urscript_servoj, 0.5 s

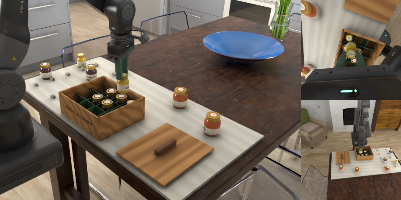R joints -2 25 102 0 52 66, 456 -53 196, 1 1 -100, -91 -42 -1, 31. Torso joints 447. Base. Camera -188 -888 697, 59 63 -50, 74 -67 2
servoj([-0.0279, 0.4362, 1.7873, 0.0064, 0.9105, 1.1602])
rq_move(183)
set_torso([0.447])
set_base([0.000, 0.000, 0.0000])

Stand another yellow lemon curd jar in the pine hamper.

servoj([0.0479, 0.3843, 1.9065, 0.0045, 0.8488, 1.1356])
rq_move(206)
set_base([0.000, 0.000, -0.0003])
